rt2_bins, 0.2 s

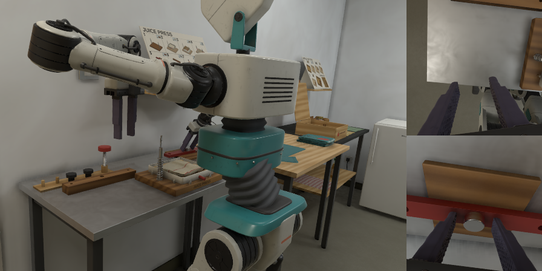R 590 -321 43, 53 0 -85, 1 100 0, 59. L 294 264 237, 0 0 -100, 29 -96 0, 50. Base. Camera -505 806 450, 65 -73 -21, -74 -67 7

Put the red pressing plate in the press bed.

0 128 128 128 128 128 128 217 128 128 128 128 128 128 156 128 128 128
